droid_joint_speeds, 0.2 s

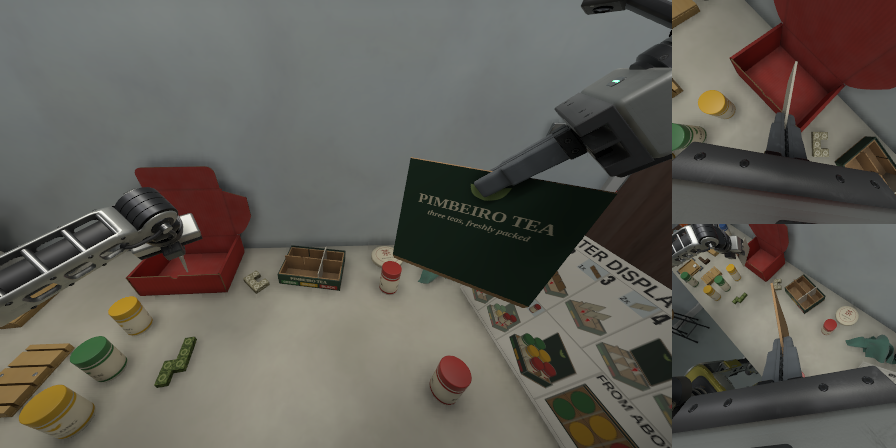R joints 68 63 -13 128 -71 100 16, 337 -212 1256, 43 50 -75, 76 -65 0, 2. L joints 63 46 -61 95 -143 88 71, 578 311 1007, 52 30 -80, 51 -86 0, 2. Torso joints 467. Base. Camera 128 -11 1359, 82 -11 -56, -13 -99 0

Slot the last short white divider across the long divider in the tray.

[-0.01, 0.00, 0.00, 0.00, 0.00, 0.00, 0.00, 1.00, 0.14, -0.56, -0.13, -0.36, -0.08, -0.10, -0.24, 1.00, 0.000, 0.000, 0.000, 0.00]
